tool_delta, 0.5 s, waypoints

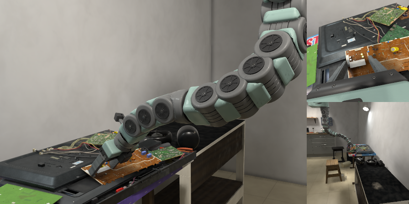R -175 416 1118, -52 71 48, 68 1 74, 76. Base. Camera 1173, 0 18 98, 100 2 0

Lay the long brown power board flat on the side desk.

R500500500500500500460
